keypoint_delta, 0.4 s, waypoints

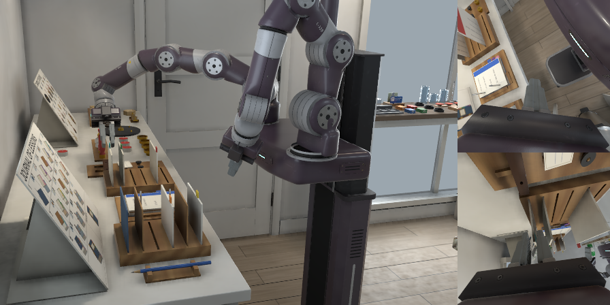R -383 440 1558, 21 70 -68, 96 1 29, 17. L 24 420 1254, -18 85 49, 89 35 -28, 0. Base. Camera 1426, 1 28 96, 100 -3 0

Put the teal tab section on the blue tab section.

R502508493516499505485499495 L501500500503501499495498502 B500500500
